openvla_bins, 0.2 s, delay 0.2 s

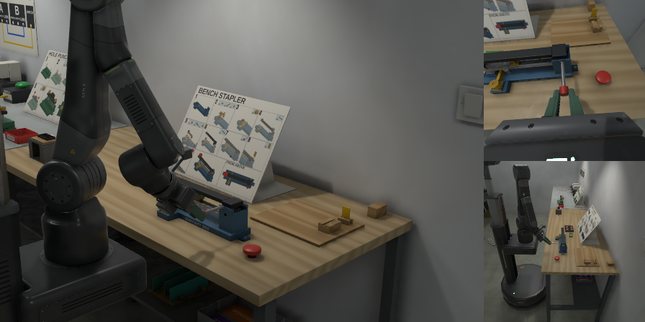R -105 127 1492, 50 53 68, 69 23 -68, 17. Base. Camera 668, 2 -95 -30

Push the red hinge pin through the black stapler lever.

128 132 130 128 128 128 22 128 128 128
